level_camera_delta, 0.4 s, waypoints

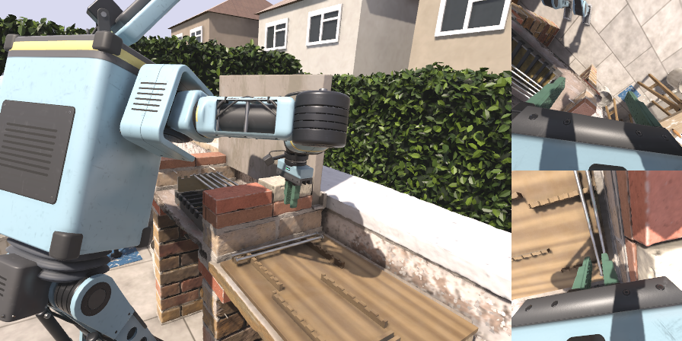R 120 328 872, -3 100 4, -52 -5 85, 19. L -564 106 1219, 0 100 0, -91 0 41, 110. Base. Camera 506, 1 26 97, 100 -5 0

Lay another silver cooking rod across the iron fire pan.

R505639497500501500500 L500500500 B500500500
